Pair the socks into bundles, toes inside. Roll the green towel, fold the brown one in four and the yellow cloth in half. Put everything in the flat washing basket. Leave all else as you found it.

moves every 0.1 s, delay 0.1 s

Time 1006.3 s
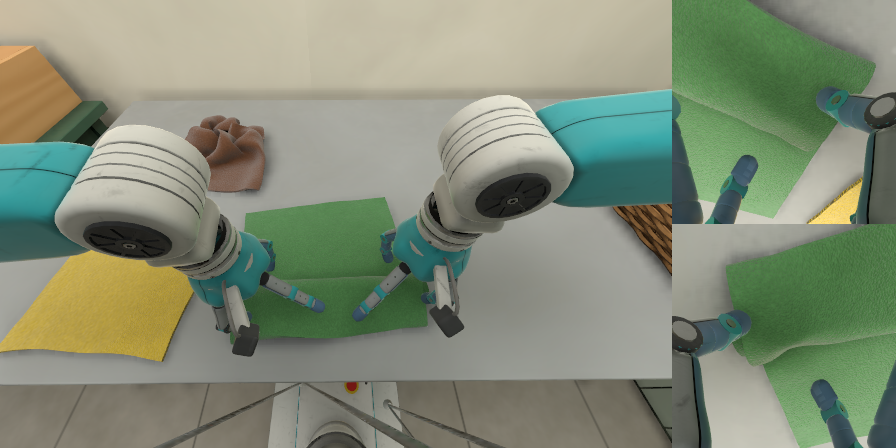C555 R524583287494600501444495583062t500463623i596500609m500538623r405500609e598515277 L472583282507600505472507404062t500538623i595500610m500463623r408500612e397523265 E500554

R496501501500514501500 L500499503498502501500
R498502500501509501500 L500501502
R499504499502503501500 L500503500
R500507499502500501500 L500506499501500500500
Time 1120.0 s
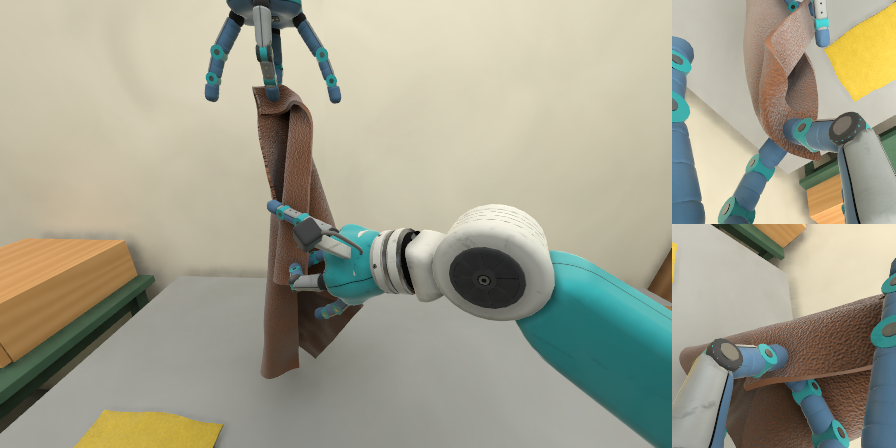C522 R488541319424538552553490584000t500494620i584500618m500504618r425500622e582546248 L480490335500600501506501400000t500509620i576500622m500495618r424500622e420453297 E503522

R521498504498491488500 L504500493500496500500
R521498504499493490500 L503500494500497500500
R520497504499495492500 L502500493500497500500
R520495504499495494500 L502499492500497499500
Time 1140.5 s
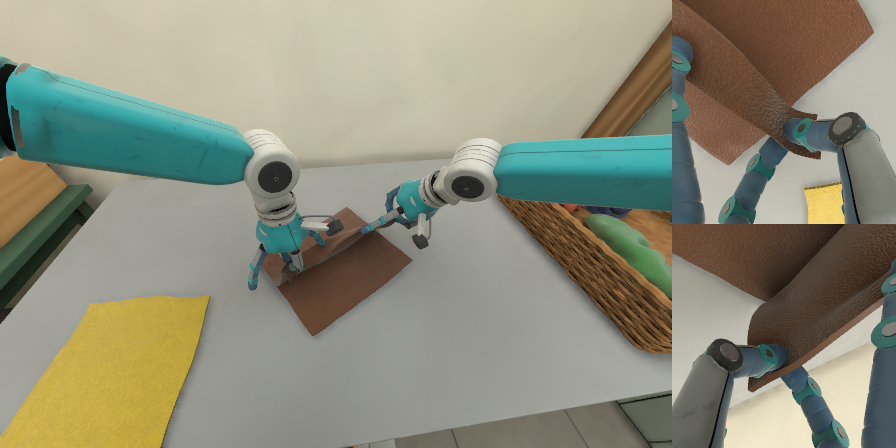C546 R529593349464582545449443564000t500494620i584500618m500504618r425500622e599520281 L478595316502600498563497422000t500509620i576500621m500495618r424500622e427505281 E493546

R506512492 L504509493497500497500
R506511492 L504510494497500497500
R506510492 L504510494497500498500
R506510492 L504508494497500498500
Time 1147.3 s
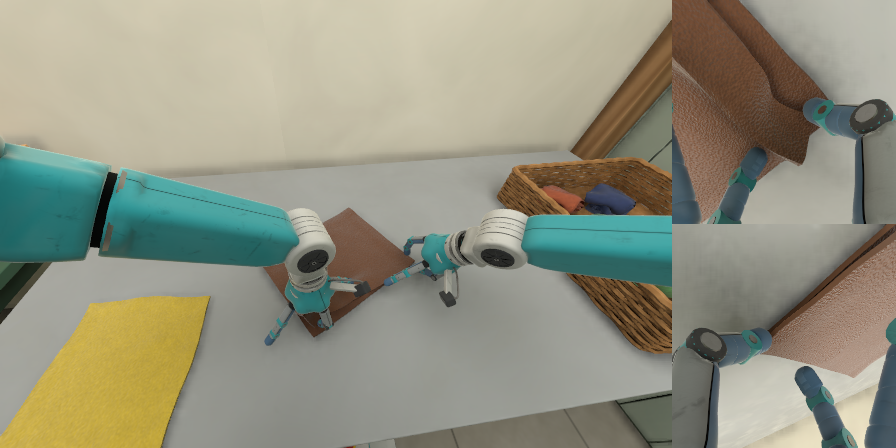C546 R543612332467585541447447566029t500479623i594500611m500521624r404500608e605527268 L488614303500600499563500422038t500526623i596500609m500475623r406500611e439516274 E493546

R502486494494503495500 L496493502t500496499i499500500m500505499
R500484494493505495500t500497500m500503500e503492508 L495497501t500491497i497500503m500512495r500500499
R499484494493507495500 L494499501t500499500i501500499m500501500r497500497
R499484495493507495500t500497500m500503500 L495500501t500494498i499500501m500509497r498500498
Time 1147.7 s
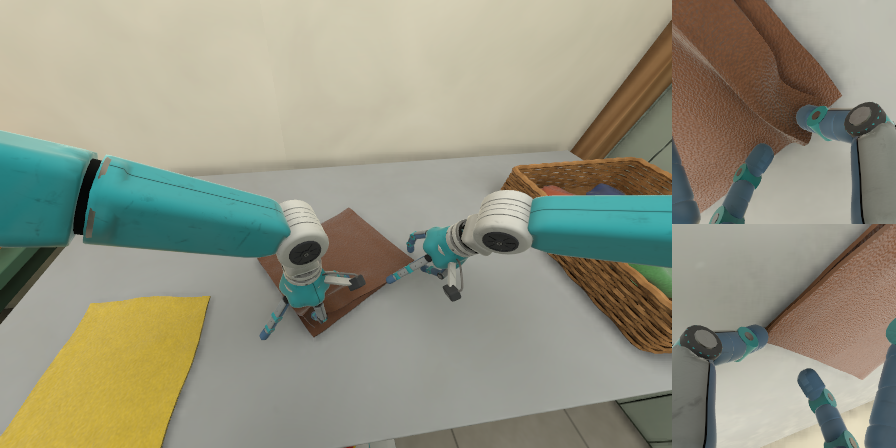C546 R543606329476591534448458575035t500476623i594500611m500524624r404500608e607524271 L486613304500600499563500422022t500518621i595500610m500483620r408500612e437515275 E493546

R499485495492507495500 L497502500t500502502i501500499m500496503r496500496
R499486495492507495500t500497500m500503500 L499504499t500497499i501500499m500504499r497500497
R498487495492507495500 L500506499t500504502i503500497m500496502r496500496
R499488495492507496500t500498500m500503500 L501506499i503500497m500496502r497500497
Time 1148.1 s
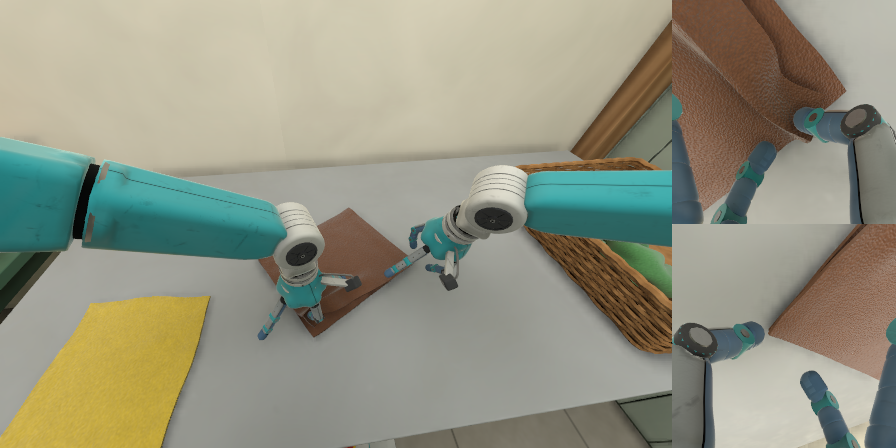C546 R543602327485595527453469583040t500473623i594500610m500526624r404500608e606523273 L485614304500600499563499422021t500518622i593500611m500484621r408500612e437516274 E493546

R499489496493507497500i503500497 L501505498
R499492496493507497500t500498500m500502500 L501503499m500497501
R499493497493507497500 L500503499
R499493497494507497500 L501503498t500502500m500497500
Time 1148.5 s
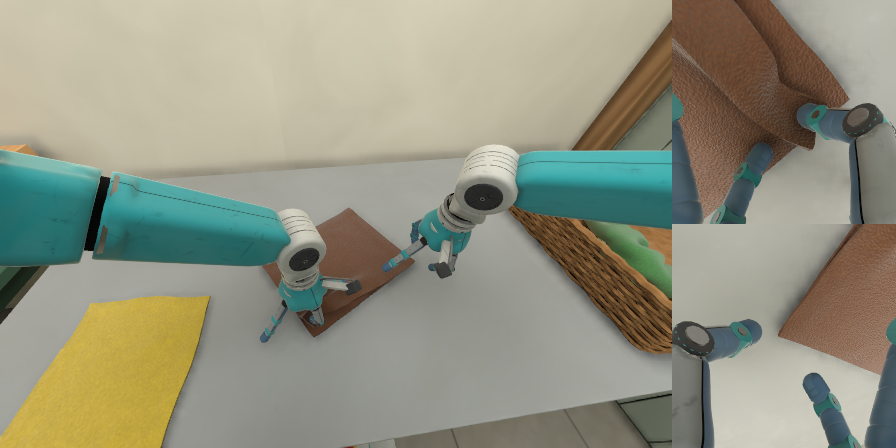C546 R543598326492598517461481590045t500471623i594500610m500529624r404500608e604521276 L485617304500600499563500422028t500521623i593500611m500479623r408500612e439517273 E493546

R499495497495506498500
R500496498495506498500 L501499498t500504500m500496500
R500497498495506499500 L501499497m500496500
R499497498496506499500 Lt500505500m500495500
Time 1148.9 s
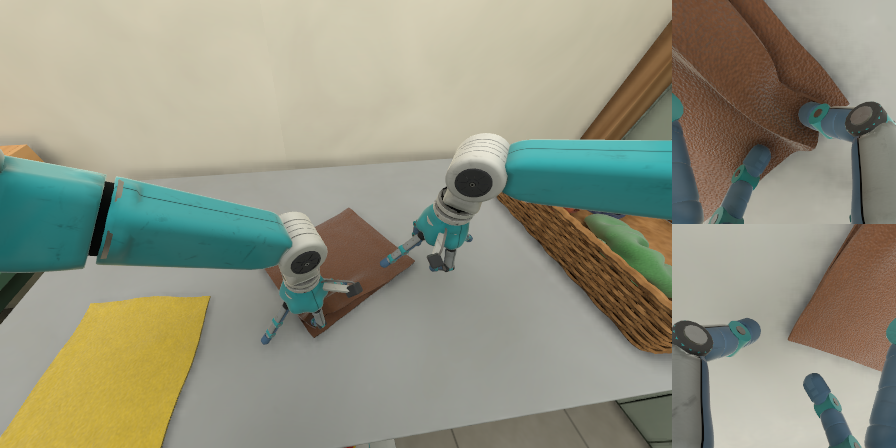C546 R543596325497599509469490595046t500470623i594500610m500529624r404500608e601521278 L486618303500600499563500422033t500523623i593500611m500477623r408500613e440518272 E493546

R500498498496506499500 L501499498t500505500m500495500
R500497498496506498500 L502499497t500506501m500494501
R500497498496505498500 Lt500505501m500494501
R500497498496505499500 L501499498m500495501
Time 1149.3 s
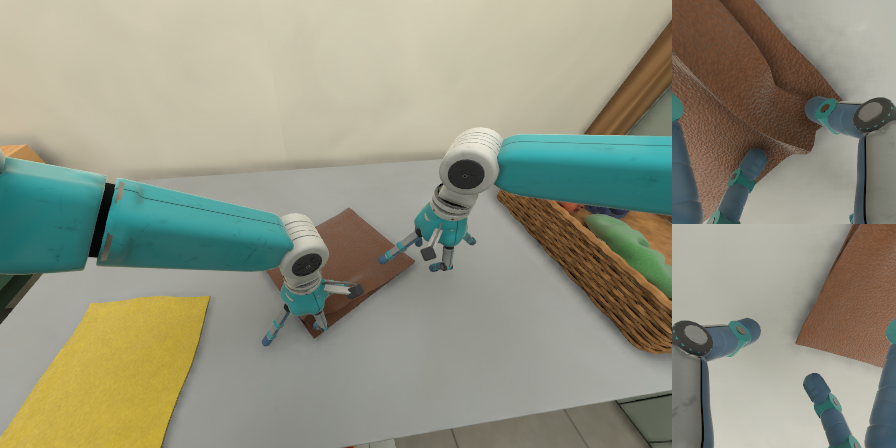C546 R543596324500600503478497598046t500470623i594500610m500529624r404500608e598521280 L486618302500600499563500422044t500529623i593500611m500472623r408500613e440518272 E493546

R500498499497503500500
R500498499499501500500 Lt500500499m500499500r495500496
L500499499t500494498i502500498m500507498r496500497
R500499500 Lt500490497i499500501m500512496r500500499
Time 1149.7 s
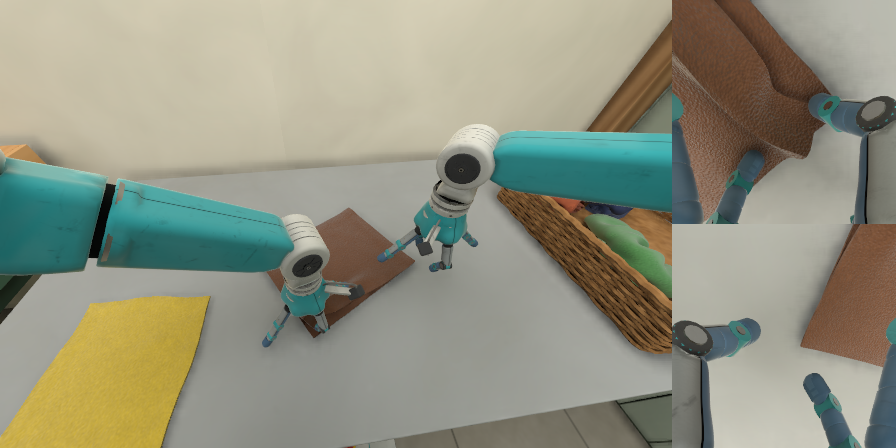C546 R543595324500600500481500598046t500470623i594500610m500529624r404500608e598521280 L486618302500600499563500422045t500529623i593500611m500471623r406500611e440518272 E493546

Lt500489497i496500503m500515495r505500504
Lt500493498i495500504m500510497
Lt500498500i495500504m500503500r505500504
Lt500501501i496500503m500499502r505500504
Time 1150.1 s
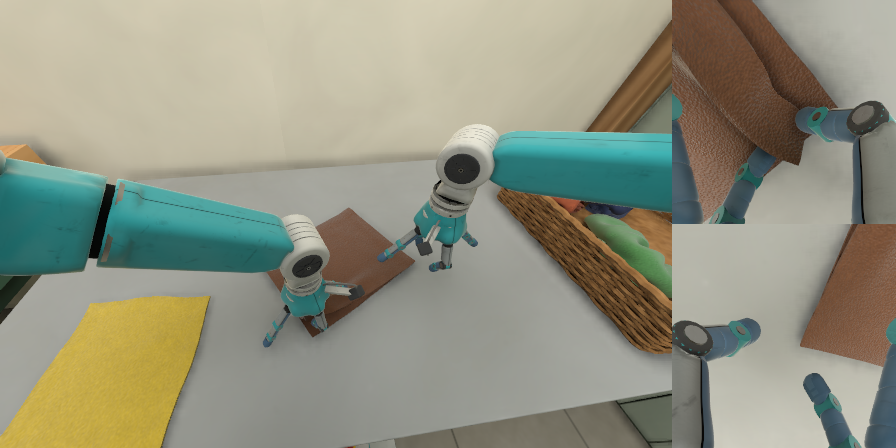C546 R543596324500600500481500598046t500470623i594500610m500529624r404500608e597521280 L486618302500600499563500422022t500519620i590500614m500484619r410500614e440518272 E493546

Lt500502502i499500501m500497503
Li501500499m500497502r501500500
Li503500498r497500498
Li504500497m500498501r495500496
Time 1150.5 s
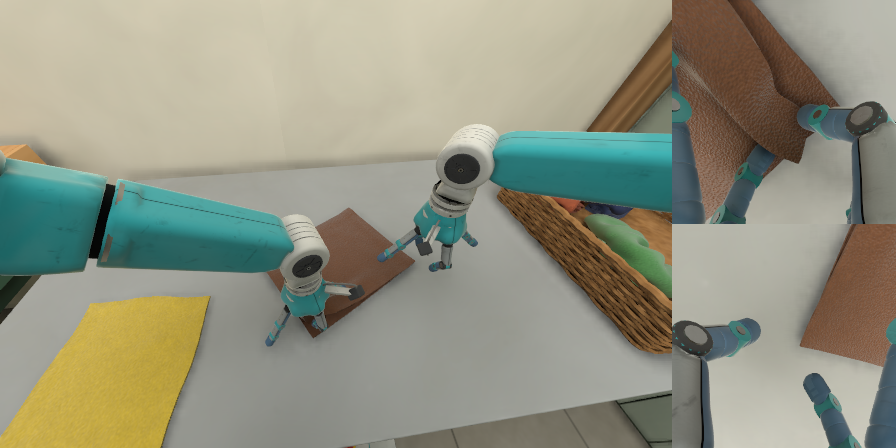C546 R543595324500600500481500598046t500470623i594500610m500529624r404500608e597521280 L486618302500600499563499422026t500521622i587500616m500481621r414500617e440518272 E493546

Li504500497r496500497
Lt500501501i503500497m500497501r497500497
L500498499499500499500i504500497m500497501r496500497
Lt500505501i506500495m500493501r491500493
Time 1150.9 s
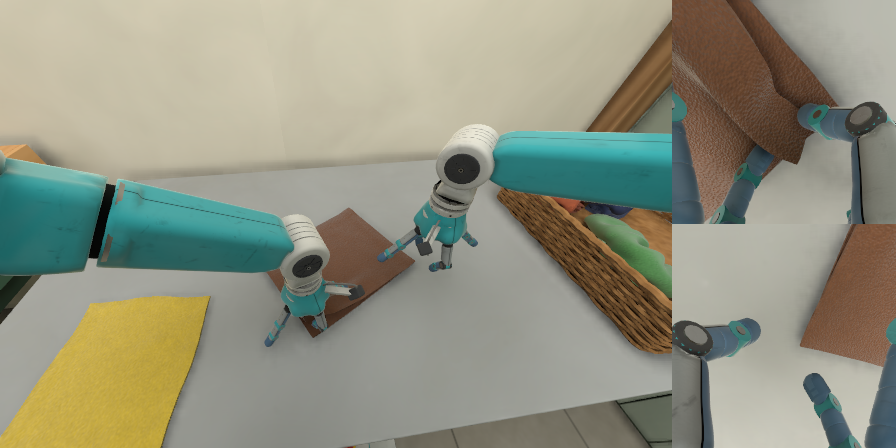C546 R543595324500600500481500598046t500470623i594500610m500529624r404500608e597521280 L486618302501600499563499422029t500522623i590500614m500480622r412500615e440518272 E493546

L500498499498500499500t500503500i507500494m500495501
L501498499498500498500t500505500i503500497m500492501r494500495
Lt500501500i502500498m500495501
L500499499499500499500t500503500m500492501
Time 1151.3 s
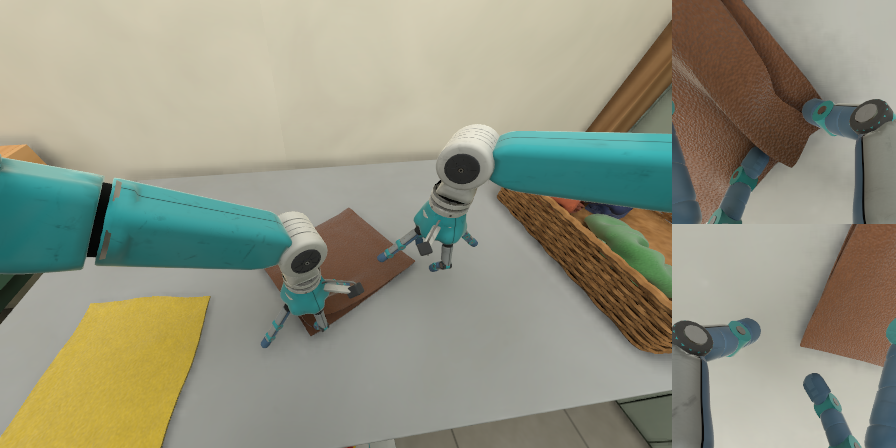C546 R543595324500600500481500598046t500470623i594500610m500529624r404500608e597521280 L487617302503600497563496422040t500527623i595500609m500474623r405500609e439518272 E493546

Lt500501500m500494501
L501499498499500499500t500503500m500493500
Lm500495500
Lt500503500m500495500
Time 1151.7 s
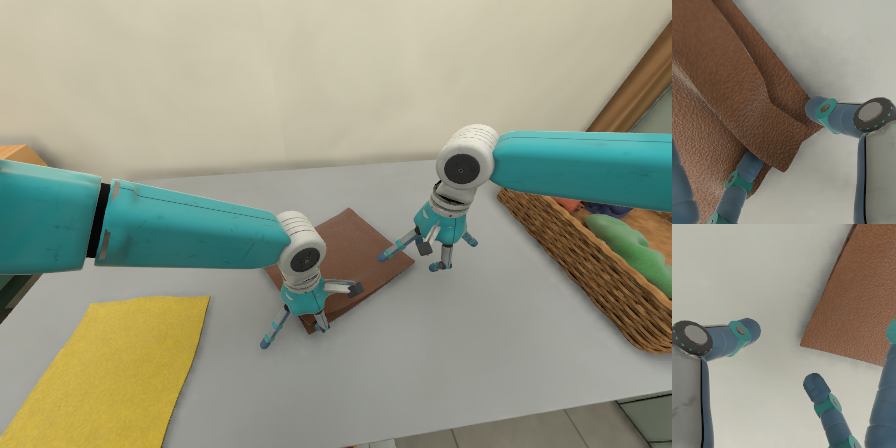C546 R543595324500600500481500598046t500470623i594500610m500529624r404500608e597521280 L487617301504600495563494422046t500529623i596500608m500469623r404500609e439518272 E493546

L500499498t500503500m500495500
Lm500496501
L500499498
hold
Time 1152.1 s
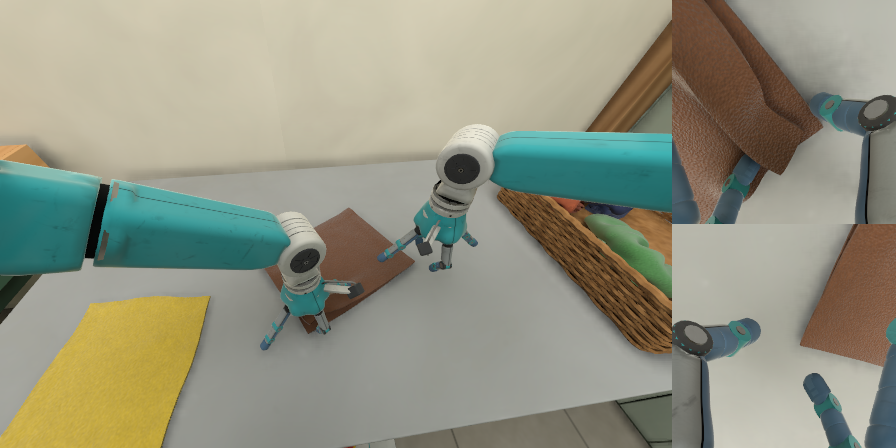C546 R543595324500600500481500598046t500470623i594500610m500529624r404500608e597521280 L487617301504600495563494422053t500532623i596500608m500465623r404500609e439519272 E493546

hold
Lm500500501
L501498498m500501500
L502498497
L502498497m500502500
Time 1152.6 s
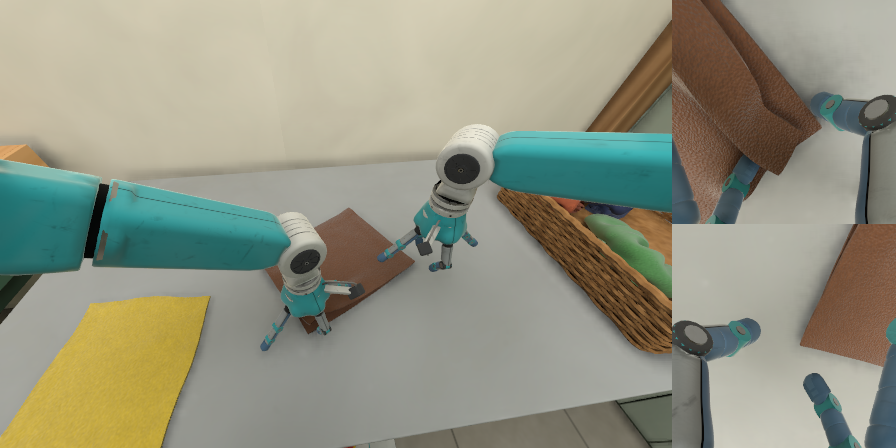C546 R543595324500600500481500598046t500470623i594500610m500529624r404500608e597521280 L487617301504600495563494422053t500532623i596500608m500466624r404500609e439518272 E493546

R500498499t500497500m500503499 L501497497500501500500t500502500m500499500e501496503
R500495499500502500500 L500492498501502501500e497492507
R500492500500503500500t500497500m500503500 L500485499503504502500t500504500m500496500
R500488501500504500500t500497500m500504500 L499479498503505502500m500497500
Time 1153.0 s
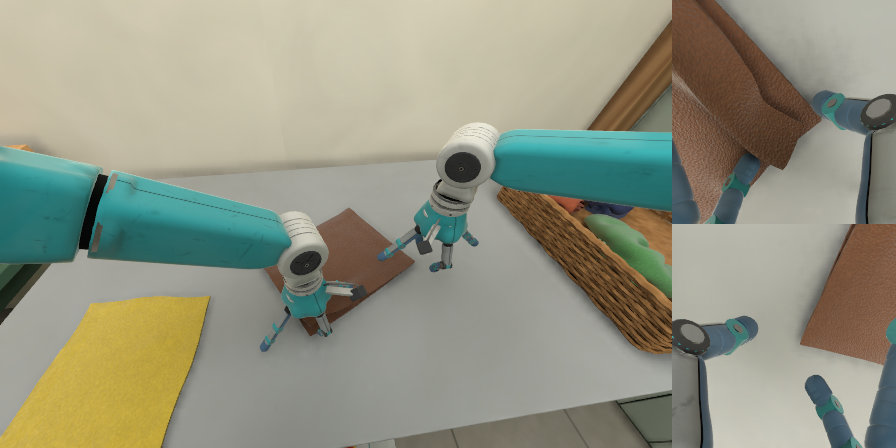C546 R543594324500600500483500599051t500468623i594500610m500532623r404500608e598521280 L488614300502600497560497420056t500534623i596500608m500465623r404500608e437515274 E493546

R499485502500504500500t500496500m500505500 L497475498503505502500t500504500m500497500
R498485501500504500500t500495500m500505500 L494475497502505502500t500504500m500497500
R497486501500503500500 L490476496500505501500t500504500m500496500
R495486501500503500500t500495500m500505500 L485477495499506500500t500505500m500495500
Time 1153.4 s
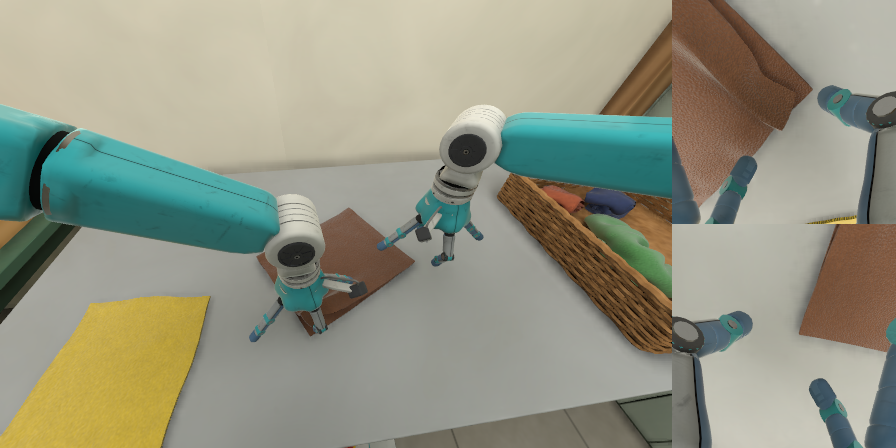C546 R542589324500600500488500599060t500463623i594500610m500536623r404500608e599520281 L486605299500600500555500416063t500538623i596500608m500462623r404500608e432510278 E493546

R494486502500503500500 L480477494500506500500
R492486501500503500500t500494500m500507500 L475477493500506500500t500505500m500495500e470479508
R490486501500503500500t500497500m500504500 L471477492500506500500e468478506
R489486502500503500500t500494500m500507500 L469476491499505500500t500506500m500494500e466478503
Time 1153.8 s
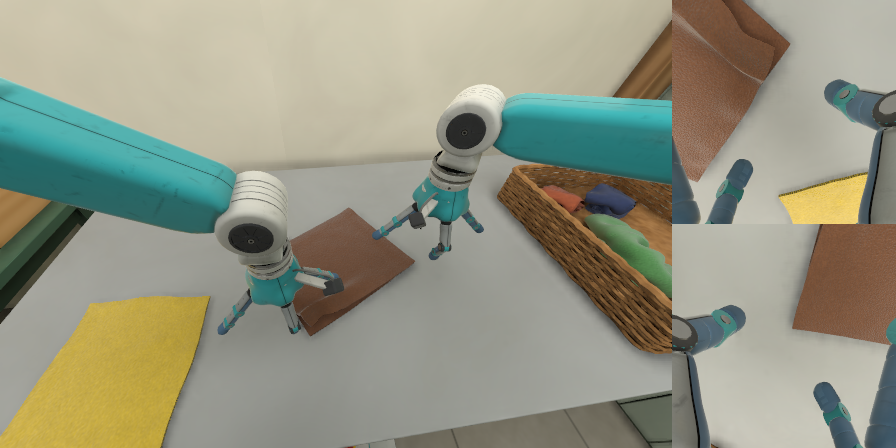C546 R539583325500600500493500600072t500457623i594500610m500542623r404500608e597518283 L475594296500600500546500411075t500544623i596500608m500456623r404500608e416500283 E493546

R489486502500503500500t500497500m500504500 L468477490499505500500t500504500m500496500e466478500
R488486501500503500500t500493500m500507500 L467478491500506500500t500506500m500494500e467478498
R488486502500503500500t500496500m500504500 L467479491500506500500t500503500e468478496
R488487502500503500500t500493500m500507500 L469480491500506500500t500506500m500494500
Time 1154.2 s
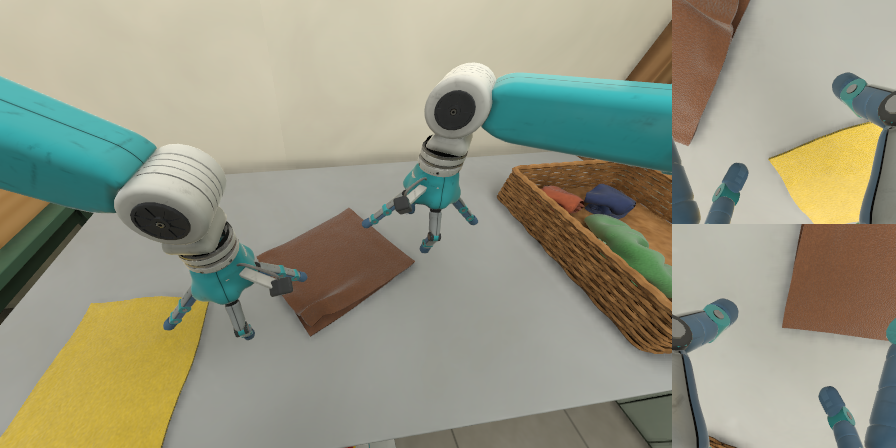C546 R534578326500600500497500600083t500452623i594500610m500548623r404500608e594518285 L462586293500600500539500408085t500550623i596500608m500451623r404500608e405493282 E493546

R488487503501503500500t500497500m500504500 L471481492499506500500t500503500
R488487503501504500500t500494500m500507500 L474482492499505501500t500505500m500494500
R488487502500504500500t500497500m500503500 L475482492500505501500m500496500
R488488503500504500500t500494500m500506500 L476483493500506500500t500505500m500495500
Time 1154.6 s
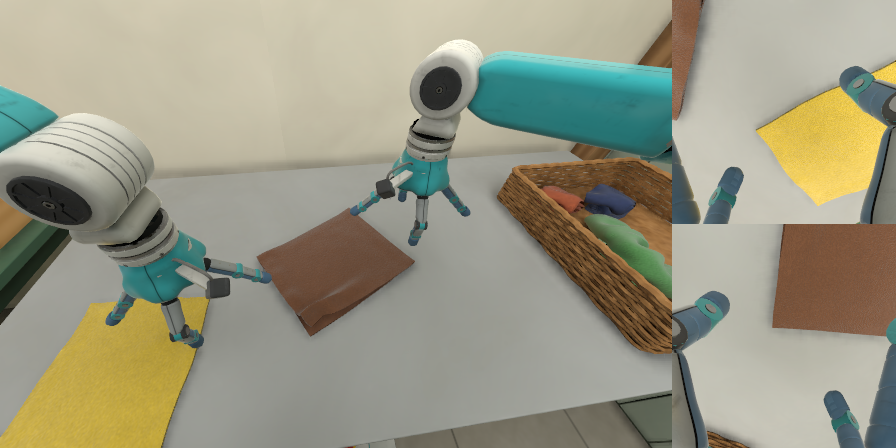C546 R528572328500600500503500600096t500445623i594500610m500555623r404500608e589516288 L448578289500600500530500405098t500555623i596500608m500445624r404500608e391482278 E493546

R487488504500503500500t500497500m500503500 L476484493500506500500t500503500
R486488503500503500500t500494500m500506500 L476484493500506500500t500505500m500495500
R485488504500504500500t500498500m500503500e488494508 L477484493499506500500t500503500m500497499e483480490
R484489504500504500500t500494500m500506500 L477485493499506500500t500505500m500495499
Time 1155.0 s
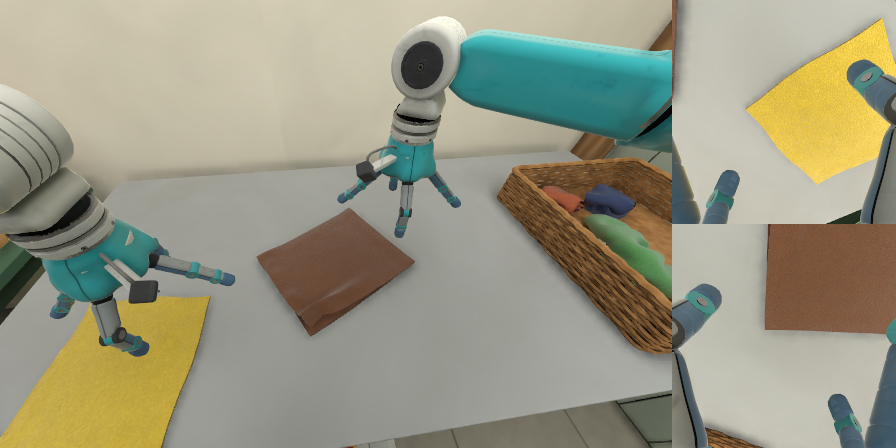C546 R522568330500600500509500600107t500440623i594500610m500560623r404500608e584514291 L438571286500600500521500402107t500560623i596500608m500440624r404500608e382474273 E493546

R484489504500504500500t500498500m500503500 L478486494500506500500t500503500
R484489504500504500500t500494500i503500497m500506500 L477487493500506500500t500505500m500494500
R485489504500503500500 L479488493500505500500
R490493502 L487493496500503500500
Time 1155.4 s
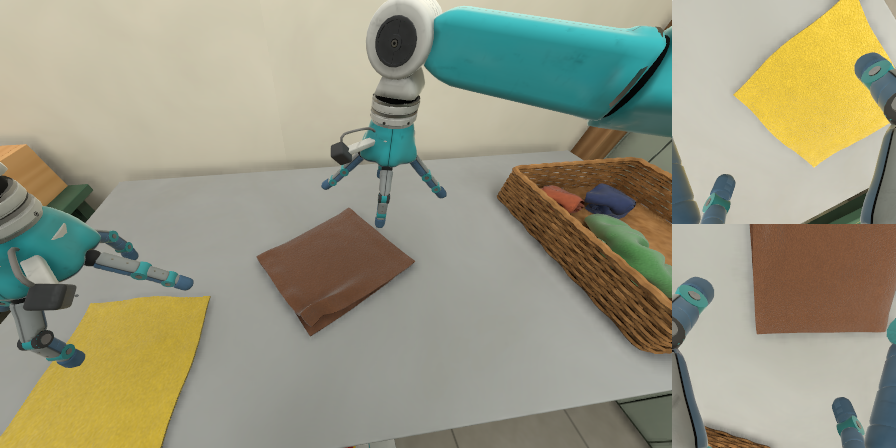C546 R516564332500600500514500599117t500435623i594500610m500565624r404500608e579513293 L430566284500600500513500401117t500565623i596500608m500435623r404500608e376468269 E493546

L496497498t500501500
hold
L501499499500500501500
L500499499
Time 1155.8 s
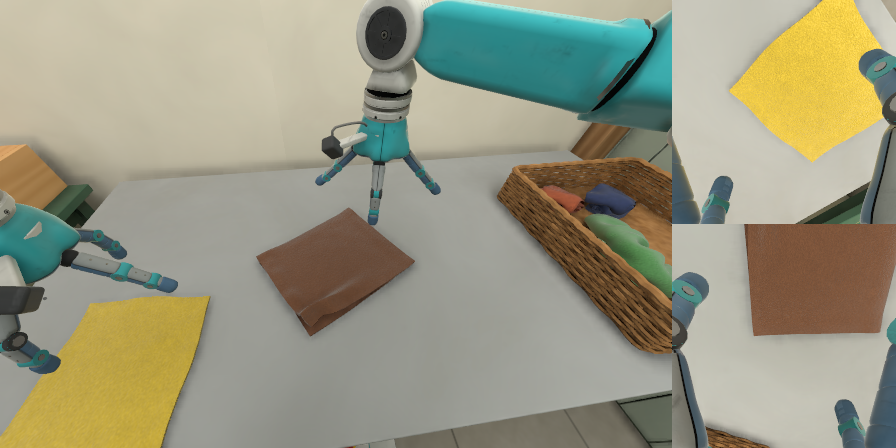C546 R514563332500600500514500599121t500433623i594500610m500567623r404500608e576512294 L427565283500600500512500401121t500567623i596500608m500433623r404500608e373466266 E493546

hold
hold
R501502499e500506498 L500502500e498508497
R500508499e498514497 L500508500e494520493
R500515499e497523496 L500515499e492530491
